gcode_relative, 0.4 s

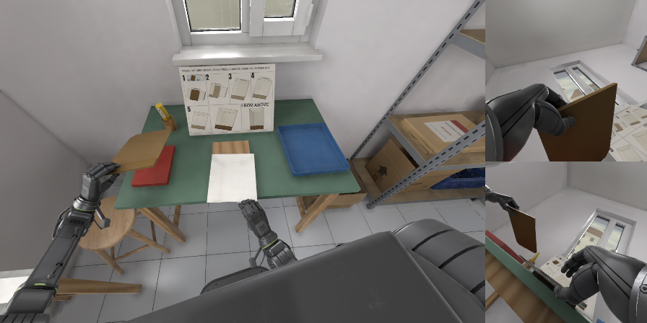R 353 -89 25, 87 25 -42, 40 13 91, 25, tips 13 20 104, 18 58 105, 3 59 105, -10 59 102, -23 61 92. L 547 277 160, 68 -72 -11, -7 8 -99, 2, tips 14 -34 103, 17 -49 105, 5 -46 105, -11 -42 101, -22 -44 91. Base. Camera 122 -20 633, 57 -17 -80, -28 -96 0

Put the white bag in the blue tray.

T1 G91 G1 X22.6 Y-8.5 Z-7.2 A0.0 B0.0 C0.0 S25.3
T2 G91 G1 X0.4 Y0.1 Z-37.9 A4.5 B4.3 C0.2 S0.0
T2 M100 (ring) 0.2 1.5 -1.0
